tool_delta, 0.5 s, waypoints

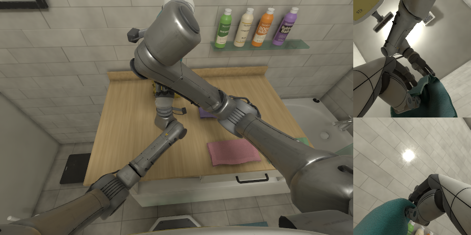R 1 168 510, 7 61 79, 5 -79 61, 5, tips 17 43 133, 25 65 135, 7 62 135, -11 58 131. L -29 334 477, -7 -70 71, -6 71 70, 24, tips 15 -30 134, 25 -70 135, 6 -70 135, -11 -71 131. Base. Head -5 52. Camera 1590, 2 79 61, 100 -2 0

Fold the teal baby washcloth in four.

R500500500500500500495t500509497i499491497m500497499r500501500 L500503498500500500487t501494500i500508500m500509500r500508500 B500500500
